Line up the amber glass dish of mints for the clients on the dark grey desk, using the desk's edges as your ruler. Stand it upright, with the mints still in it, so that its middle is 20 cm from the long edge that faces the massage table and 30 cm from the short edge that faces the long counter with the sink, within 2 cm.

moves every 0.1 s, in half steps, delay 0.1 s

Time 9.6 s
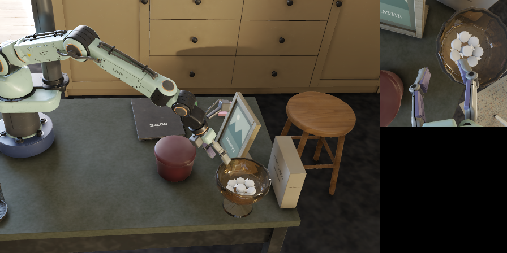C540 R534701460549587508564470429037e450635476

R529556508500500500496
R527548505
R521538505
R513526502
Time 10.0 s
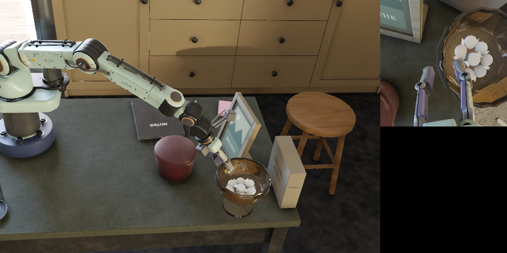C540 R539710461549587508564470429030e454643477

hold
hold
R500502500500500500470
R500500500
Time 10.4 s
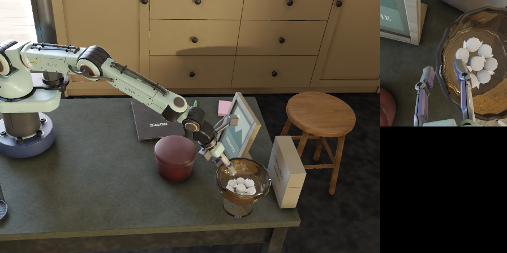C540 R540712461549587508564470429030e455645477

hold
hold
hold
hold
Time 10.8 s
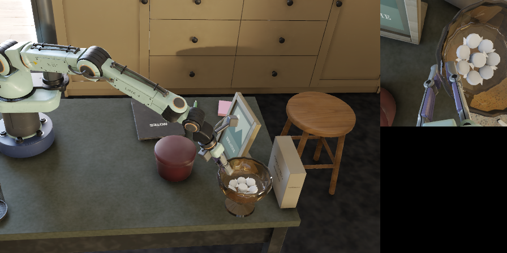C540 R540713461548587508564471429008e455646477

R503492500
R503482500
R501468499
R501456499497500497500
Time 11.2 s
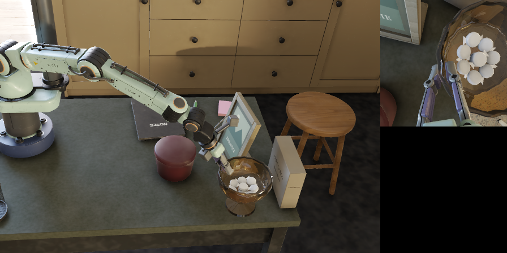C540 R540712461548587508564471429008e455645477

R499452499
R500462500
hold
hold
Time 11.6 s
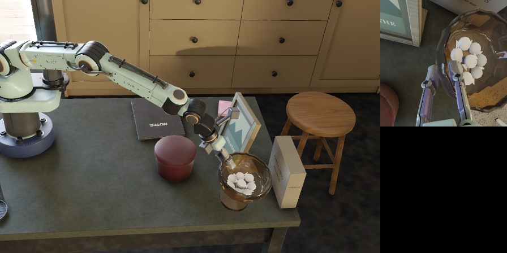C540 R540705461549587508564470429016e454642477

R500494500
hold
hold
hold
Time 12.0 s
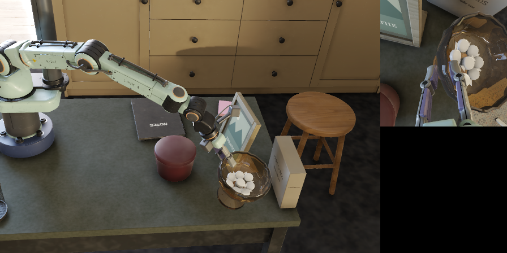C540 R540705461549587508564470429018e454641477

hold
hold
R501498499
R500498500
